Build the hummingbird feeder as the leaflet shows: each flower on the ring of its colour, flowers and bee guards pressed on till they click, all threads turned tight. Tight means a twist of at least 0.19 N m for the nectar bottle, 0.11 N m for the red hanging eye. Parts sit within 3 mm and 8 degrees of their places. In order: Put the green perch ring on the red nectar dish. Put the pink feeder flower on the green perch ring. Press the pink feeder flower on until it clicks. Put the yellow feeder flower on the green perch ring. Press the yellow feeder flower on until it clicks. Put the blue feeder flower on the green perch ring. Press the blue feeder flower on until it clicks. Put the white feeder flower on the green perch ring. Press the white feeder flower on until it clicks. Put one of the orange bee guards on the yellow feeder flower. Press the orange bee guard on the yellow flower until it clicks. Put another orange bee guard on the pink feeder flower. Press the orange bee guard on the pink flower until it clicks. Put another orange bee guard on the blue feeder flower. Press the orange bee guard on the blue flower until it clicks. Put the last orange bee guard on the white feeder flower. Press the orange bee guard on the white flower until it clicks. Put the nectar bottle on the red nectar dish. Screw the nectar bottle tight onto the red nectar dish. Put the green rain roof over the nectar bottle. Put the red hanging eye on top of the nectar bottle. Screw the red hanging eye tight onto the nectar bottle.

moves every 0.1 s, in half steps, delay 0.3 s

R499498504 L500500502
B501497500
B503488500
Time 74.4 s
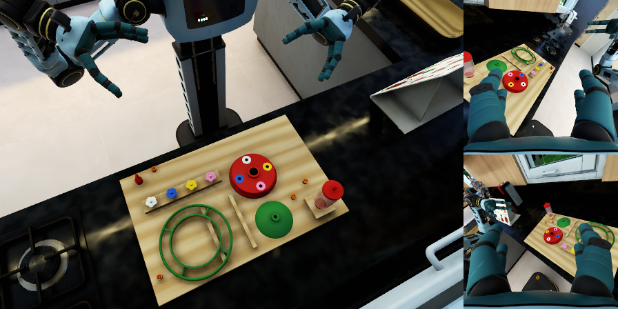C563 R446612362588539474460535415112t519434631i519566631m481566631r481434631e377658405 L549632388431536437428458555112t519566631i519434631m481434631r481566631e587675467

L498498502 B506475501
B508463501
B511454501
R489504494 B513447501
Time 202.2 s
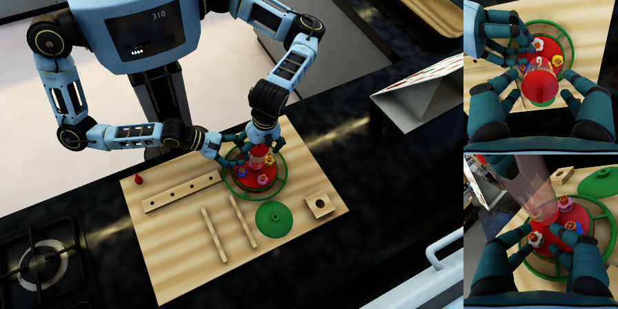C563 R508701354590543491470545416025t519479631i519521631m481520631r481479631e384689368 L520677347500600500596500527061t519538631i519461631m481461631r481539631e551639414

Lt500496500i500505500m500505500r500496500
Rm500520502 Lt500495499i500509498m500509498r500492498
Lt500485496i500523493m500523493r500478493
Lt500476492i500536485m500536485r500465485
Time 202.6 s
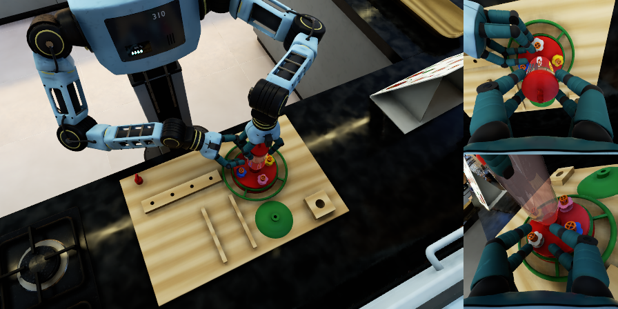C563 R508701354590543491470545416025t519479631i519521631m481520631r481479631e384689368 L520677347500600500596500527042t519529631i519471631m481470631r481528631e551639414

Lt500477492m500536485r500465485
L500498500500524500500t500480493i500533486m500533486r500469487
L500498500500566500500t499482494i500530488m500530488r500471489
L500500500500606500500t499484495i500528490m500528490r500473490
Rm500521503 L498500502500630500500i500527490m500527490r500474491e502488500
L498500502500638500500t499485496i500526491m500527491r500475492
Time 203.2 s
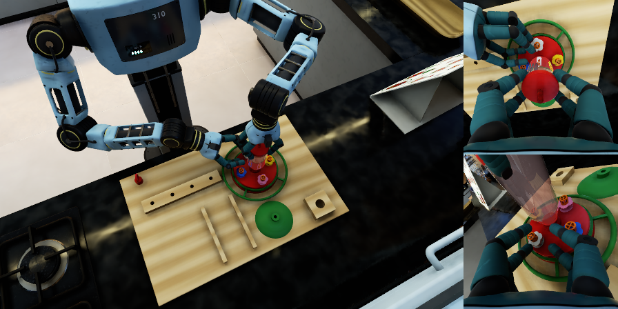C563 R508701354590543491470545416025t519479631i519521631m481520631r481479631e384689368 L520677347500600500598500520037t519526630i519473631m481472631r481526630e551639414

L498500502500642498500m500526491
L500500502500642498500
Rm500521502 L500500502500642500500
L500500502500642500500
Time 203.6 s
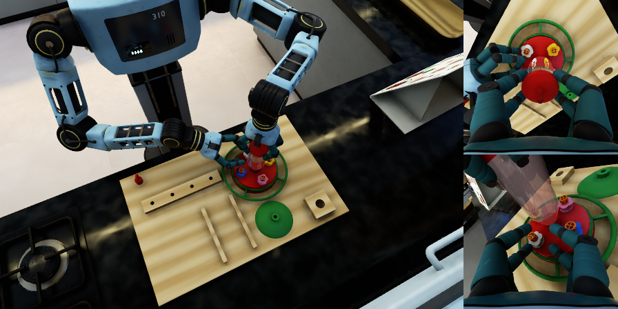C563 R508701354590543491470545416025t519479631i519521631m481521631r481479631e384689368 L520677347500600500592500460037t519526630i519473631m481472631r481526630e551638415

L500500502500642500500
L500500502500642500500
Rm500522502 L500500502500640500500t500485496i500525492m500525492r500476492
L500500502500640500500
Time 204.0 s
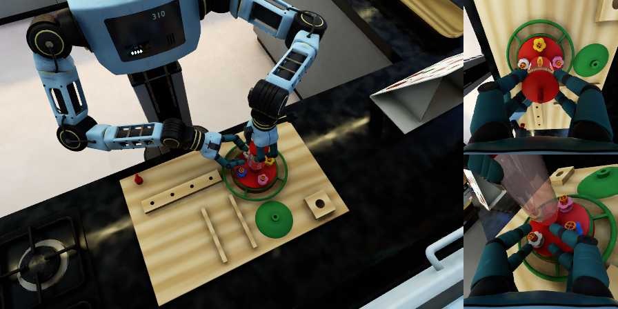C563 R508701354590543491470545416025t519479631i519521631m481520631r481479631e384689368 L520677347500600500525500403038t519526630i519473631m481472631r481527631e552637415

L500500502500640500500
L500500502500642500500
L500500500500642500500
Rm500522502 L500500500500642500500
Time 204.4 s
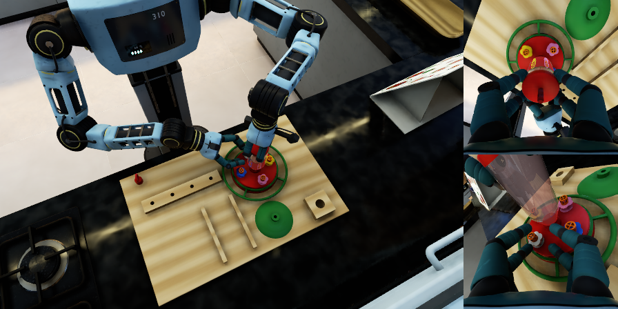C563 R508701354590543491470545416025t519479631i519521631m481521631r481479631e384689368 L520677347500600500448500415038t519526630i519473631m481473631r481527631e552636415

L500500502500642500500
L500500502500642500500t499486496i500524492m500524492
Rm500522502 L500500502500642500500
L500500500500640500500
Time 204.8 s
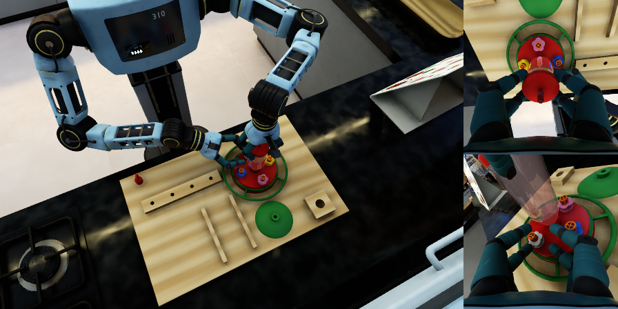C563 R508701354590543491470545416025t519479631i519521631m481521631r481479631e384689368 L520677347500600500405500470038t519526630i519473631m481473631r481527631e552636415

L500500500500640500500
L500500500500642500500
L500500500500642500500
L500500500500642500500
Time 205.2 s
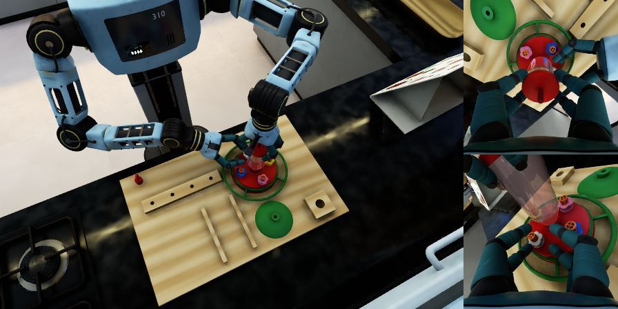C563 R508701354590543491470545416025t519479631i519521631m481521631r481479631e384689368 L520677347500600500417500556038t519527630i519473631m481472631r481527631e552635415

L500500500500642500500
L500500500500618500500
L500500500500574500500
hold
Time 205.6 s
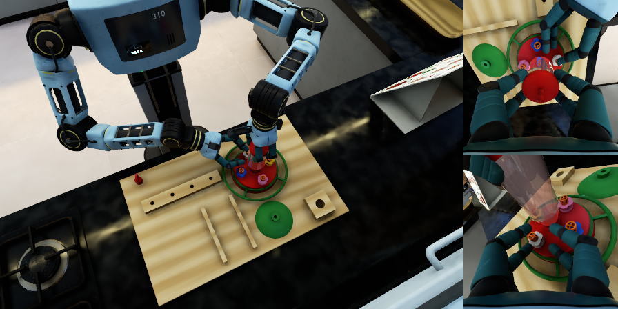C563 R508701354590543491470545416025t519479631i519521631m481521631r481479631e384689368 L520678347500600500484500599038t519527630i519473631m481472631r481527631e552635415

hold
hold
hold
Lt500489497i501519495m501519495r501482495
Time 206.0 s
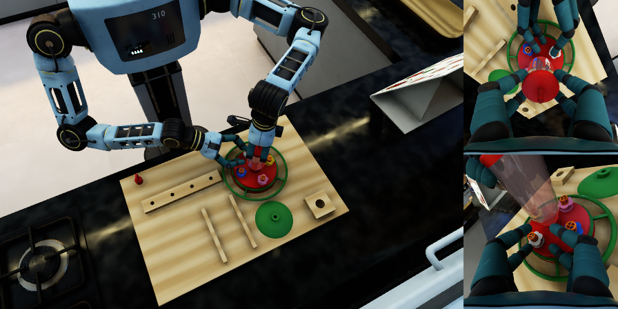C563 R508701354590543491470545416025t519479631i519521631m481521631r481479631e384689368 L520678347500600500526500597038t519527630i519473631m481472631r481527631e552635415

Rm500523502 Lt500496499i500506499m500506499r500494499
Lt500501500i500499500m500499500r500501500
Lt500503500i500497500m500497500r500503500
Lt500505500i500495500m500496500r500505500
Rm500522502 Lt500510500i500490500m500491500r500510500
Lt499510500i500490500m500491500
Lt499506500i500494500m500494500r500506500
Li500498500m500498500
Lt500499501
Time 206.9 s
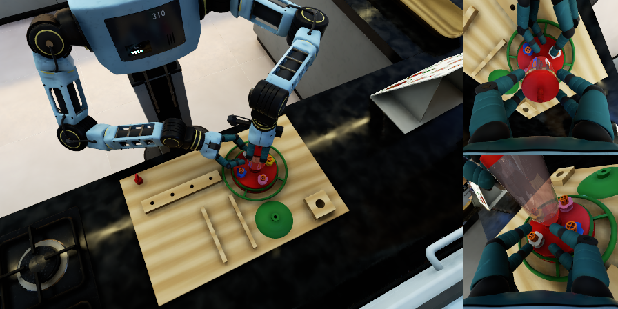C563 R508701354590543491470545416025t519479631i519521631m481521631r481479631e384689368 L520678347500600500526500597050t519533630i519467631m481467631r481532631e552635415

L498500500500494500500
L498500500500456500500
L500500500500412500500
L500498500500378500500
L500498500500364500500
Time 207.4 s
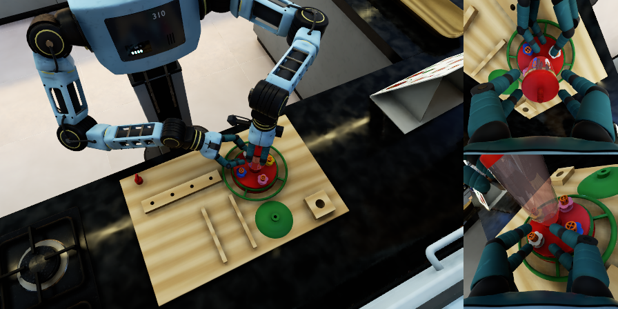C563 R508701354590543491470545416025t519479631i519521631m481521631r481479631e384689368 L520678347500600500525500597061t518538631i519461631m481462631r481538631e552635415

L498500500500360500500e502496502
L498500500500358500500
L498500500500358500500
L500500500500358500500
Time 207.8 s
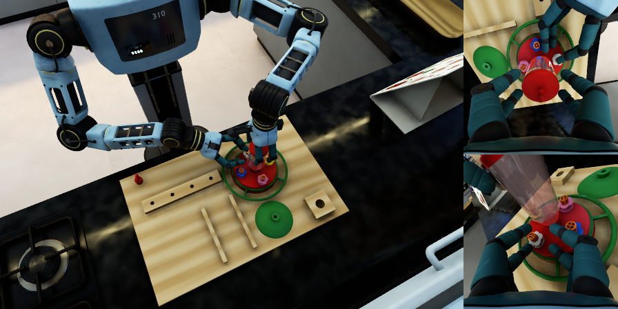C563 R508701354590543491470545416025t519479631i519521631m481521631r481479631e384689368 L520677347500600500468500595060t519538631i519461631m481462631r481538631e552635415

L500500500500358500500
L498500500500358500500
L498500500500356500500
L498500500500358500500
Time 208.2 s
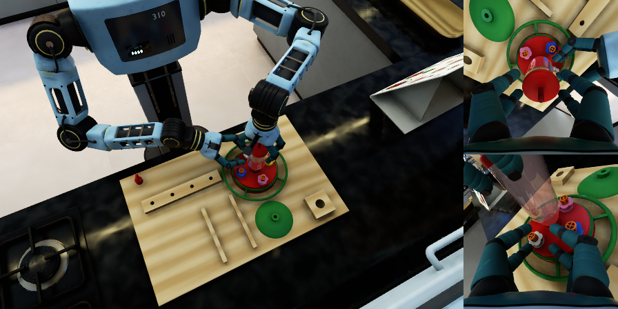C563 R508701354590543491470545416025t519479631i519521631m481521631r481479631e384689368 L520678347500600500409500543060t519538631i519461631m481462631r481538631e552635415

L498500500500358500500
L498500500500358500500
L498500500500358500500
L500500500502358500500
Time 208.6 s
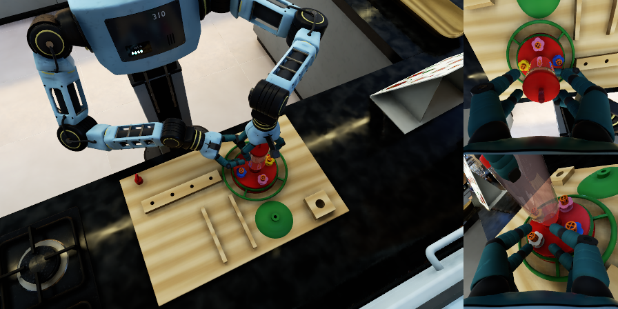C563 R508701354590543491470545416025t519479631i519521631m481521631r481479631e384689368 L520678347500600500407499463060t519538631i519461631m481462631r481538631e552636415

L500500500502358500500
Rm500522503 L500500500502358498500
L498500500500358498500
L498500500500358498500
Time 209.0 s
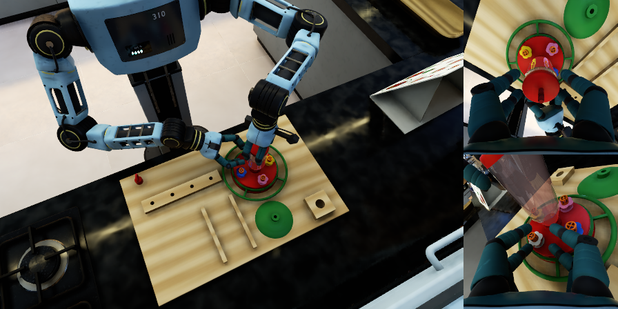C563 R508701354590543491470545416025t519479631i519521631m481521631r481479631e384689368 L520678347500600499463499407060t519538631i519461631m481462631r481538631e552636415

L498500500500358500500
Rm500522502 L498500500500358500500
L500500500500358500500
L500500500500358500500
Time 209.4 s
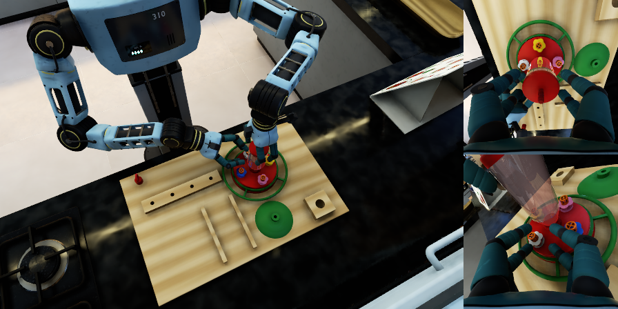C563 R508701354590543491470545416025t519479631i519521631m481521631r481479631e384689368 L520678347500600500542500409060t519538631i519461631m481462631r481538631e551637415

L500500500500358500500
L500500500500358500500
L498500500500358500500
L498500500500364500500
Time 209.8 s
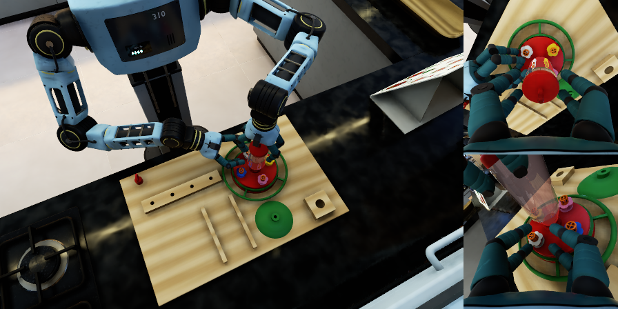C563 R508701354590543491470545416025t519479631i519521631m481521631r481479631e384689368 L520678347500600500595500468060t519538631i519461631m481462631r481538631e551639414

L498500500500402500500
L500500500
hold
hold
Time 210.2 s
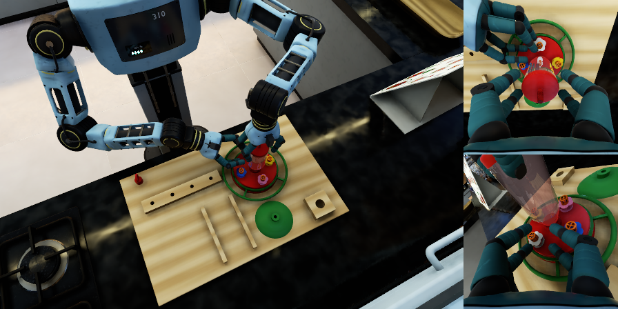C563 R508701354590543491470545416025t519479631i519521631m481521631r481479631e384689368 L520678347500600500589500546060t519538631i519461631m481462631r481538631e551640414

hold
L498500500500500500500
hold
hold
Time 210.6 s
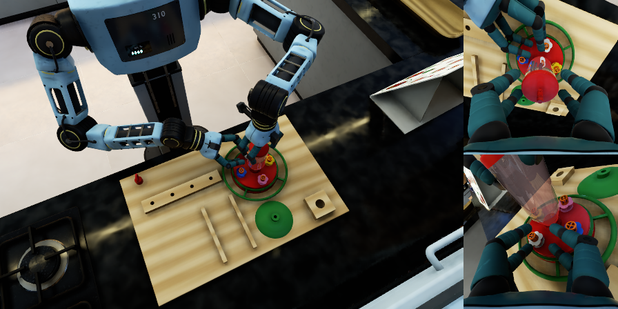C563 R508701354590543491470545416025t519479631i519521631m481521631r481479631e384689368 L520678347500600500576500565060t519538631i519461631m481462631r481538631e551640414

Lt500488500i500512500m500512500r500488500
Rm500521501 L500500500
Lt500493500i500508500m500508500r500493500
Lt500493498i500511498m500511498r500489498
Lt500485495i500522493m500524493r500478493
Lt500478492i500533487m500534487r500468487
L500498500500524500500t500481493i500530488m500532488r500471489
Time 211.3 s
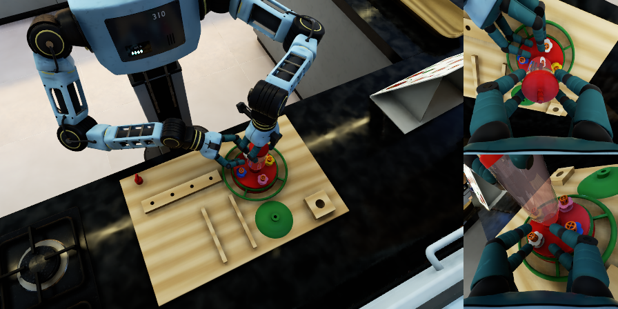C563 R508701354590543491470545416025t519479631i519521631m481521631r481479631e384689368 L520678347500600500576500565042t519528632i519470631m481470631r481529631e551640414

L500498500500568500500t500483494i500528490m500529489r500474490
L498498500500608500500t499485495i500526491m500527490r500475491
Rm500522503 L498498500500630500500t499486496i500525492m500526491r500476492
L498498500500638500500m500525492r500477493
L498498500500642500500i500524492
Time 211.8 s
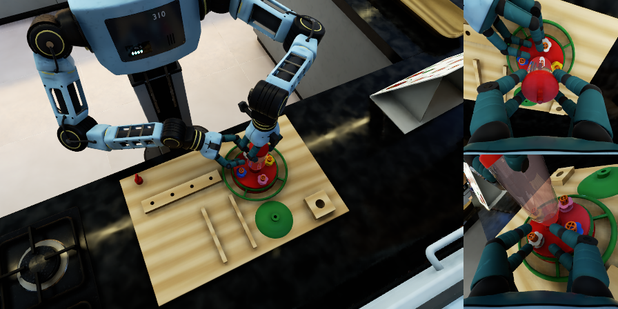C563 R508701354590543491470545416025t519479631i519521631m481521630r481479631e384689368 L520678347500600500583500555037t519525630i519472631m481472631r481526630e551640414

L498498500500642500500
L498498502500642498500
L500498502500642498500
L500498502500642498500
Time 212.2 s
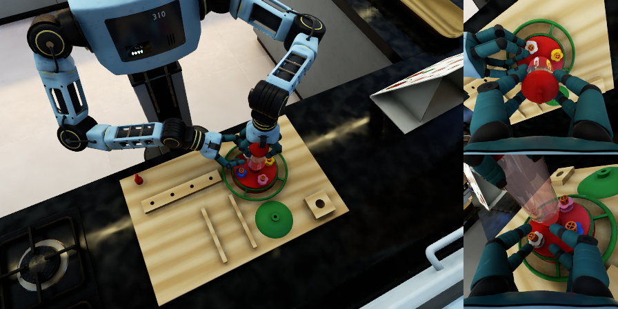C563 R508701354590543491470545416025t519479631i519521631m481521631r481479631e384689368 L520678347500600500599500483037t519526630i519472631m481472631r481527630e551639415

L500498502500642500500
Rm500522503 L498498502500642500500e502486500
L498498502500644500500
L498498502500644500500
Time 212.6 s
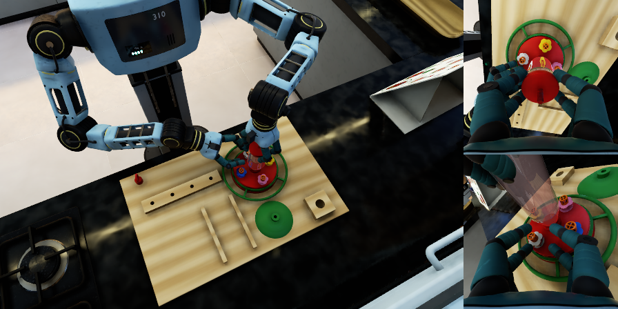C563 R508701354590543491470545416025t519479631i519521631m481521631r481479631e384689368 L520678347500600500555500417037t519526630i519472631m481472631r481527630e551638415

L500498502500642500500
L500498502500642500500
L500498502500642500500
L500498502500642500500
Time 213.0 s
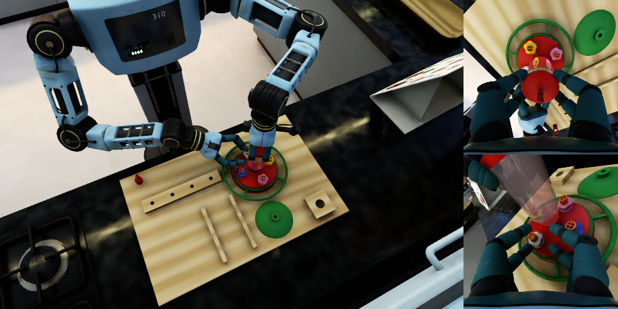C563 R508701354590543491470545416025t519479631i519521631m481521631r481479631e384689368 L520678347500600500477500403038t519526630i519473631m481472631r481527630e552636415

L500498502500642500500
L500498500500642500500
L500498500498642500500
L500498500498642500500
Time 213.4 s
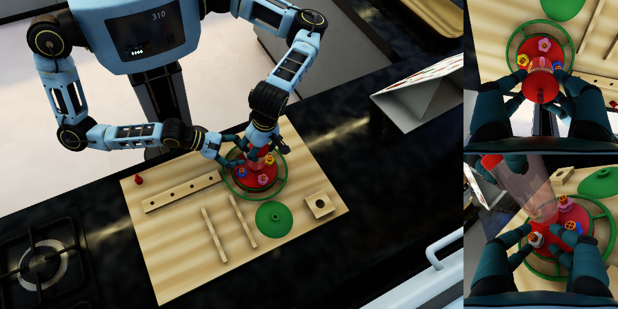C563 R508701354590543491470545416025t519479631i519521631m481521631r481479631e384689368 L520678347500600500419500441038t519526630i519473631m481472631r481527630e552636415

Rm500522502 L500498500500642500500
L500498500500642500500
L500498500500642500500
L500498500500644500500
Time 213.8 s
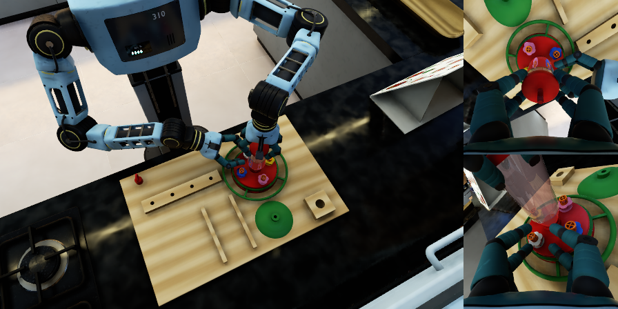C563 R508701354590543491470545416025t519479631i519521631m481521631r481479631e384689368 L520678347500600500404500528038t519526630i519473631m481472631r481527630e552635415

L500498500500644500500
L500498500500642500500
L498498500500618500500
L498498500500574500500
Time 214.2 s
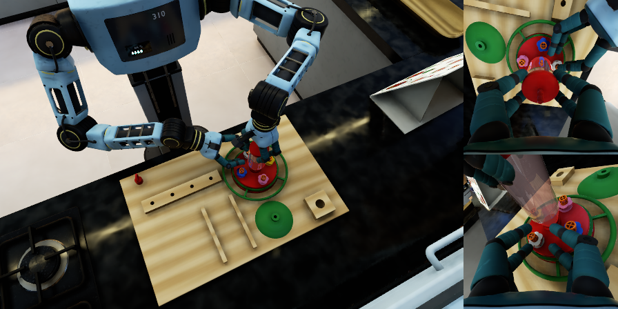C563 R508701354590543491470545416025t519479631i519521631m481521631r481479631e384689368 L520678347500600500454500589038t519526630i519473631m481472631r481527630e552635415

Lt499486497i501523493m501524492r501477493
hold
hold
hold
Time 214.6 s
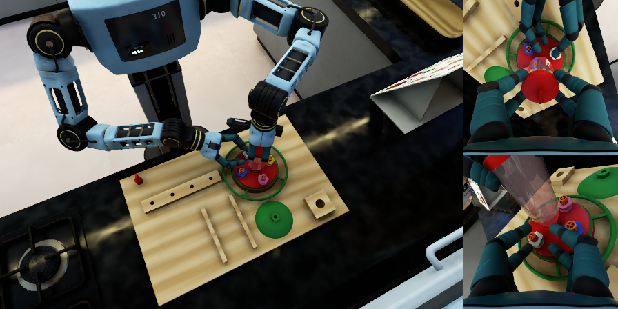C563 R508701354590543491470545416025t519479631i519521631m481521631r481479631e384689368 L520678347500600500521500598037t519526630i519473631m481472631r481527630e552635415

Lt500487496i501521493m501523492r501478493
Li501521494m501522493r501479494
Li501520494m501522493r501479494
Lt499488497i501520494m501522493r501479494
hold
Rm500521501 Lt499487497i501521494m501523493r501478493
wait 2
Lt500493498i500511497m500512497r500489497
Lt500500499i500500499m500499500r500501500
Rm500521502 Lt500502500i500498500m500498500r500502500
Lt500504500i500496500m500496500r500504500
Lt500510500i500491500m500491500r500509500
Rm500521503 L498498500t500511500i500489500m500490500r500511500
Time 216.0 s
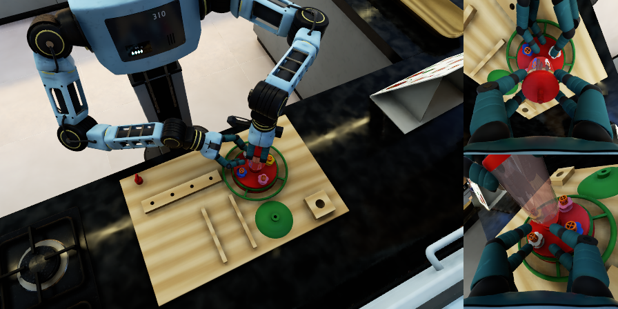C563 R508701354590543491470545416025t519479631i519521631m481521631r481479631e384689368 L520678347500600500525500597041t519528630i519471630m481470631r481529631e552635415

Lt500507500i500493500m500494500r500507500
Li500498500
L498500500500476500500
L498500498500432500500
L498500500500392500500
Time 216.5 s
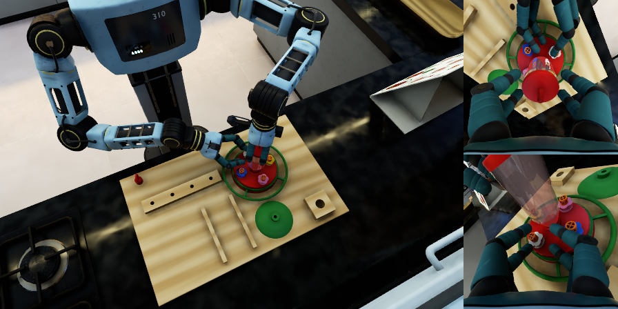C563 R508701354590543491470545416025t519479631i519521631m481522631r481479631e384689368 L520678347500600500525500597061t519538631i519462631m481462631r481538631e552634415

L498500500500366500500
L498500500500358500500
L498500500500356500500
Rm500520503 L498500500500356500500
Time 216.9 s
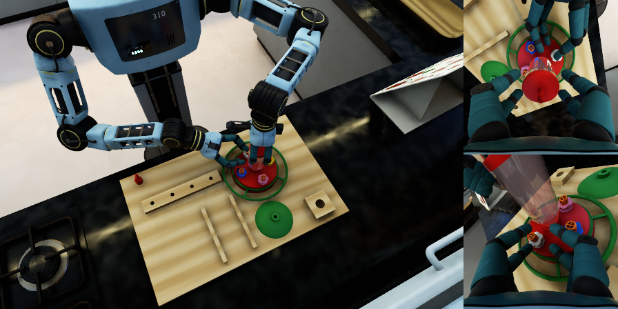C563 R508701354590543491470545416025t519479631i519521631m481521631r481479631e384689368 L520678347500600500496500600061t519539631i519462631m481462631r481538631e552635415

L498500500500356500500e502496502
L498500500500354500500
L500498500500354500500
L500498500500354500500
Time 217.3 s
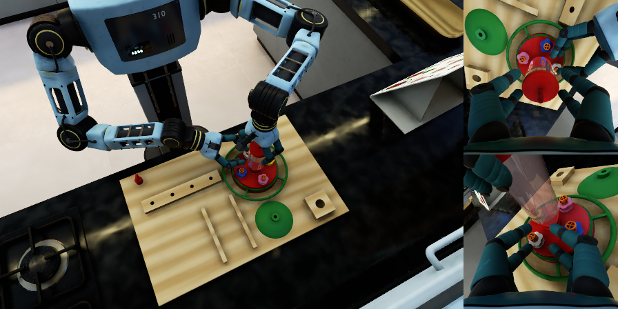C563 R508701354590543491470545416025t519479631i519521631m481521631r481479631e384689368 L520678347500600500425500566061t519539631i519462631m481462631r481538631e552636415

L500498500500356498500
L498500500500356498500
L498500500500356498500
Rm500521502 L498500500500356500500
